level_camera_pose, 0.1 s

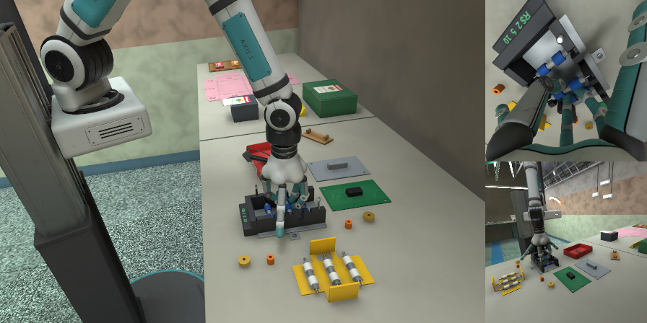R 62 509 611, 0 100 1, 99 0 11, 17, tips 0 -7 145, 113 -36 129, 12 18 148, -11 19 148, -113 -37 129. Base. Camera 555, -5 52 85, 100 9 0
R516627403500600501599500511017t500500500i500500500m500500500r500500500l500500500 B500500500

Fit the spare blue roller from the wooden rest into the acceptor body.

R516630403500600501599500511002t500507496m500494498r500494498
